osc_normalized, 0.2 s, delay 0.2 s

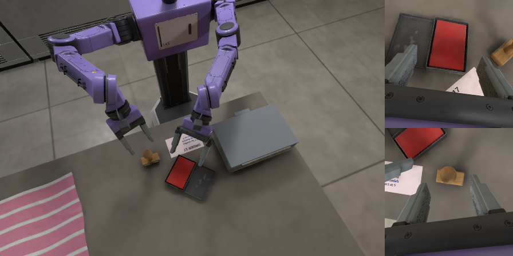R 644 -299 102, 48 15 -87, 31 -95 1, 62. L 717 -167 49, 54 -56 -63, -72 -69 0, 94. Camera 977 -235 768, -43 15 -89, 35 93 -2

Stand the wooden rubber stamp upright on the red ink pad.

[0.000, 0.000, 0.000, 0.000, 0.000, 0.000, -0.32, 0.019, -0.013, -0.062, -0.007, 0.000, 0.007, -1.00]
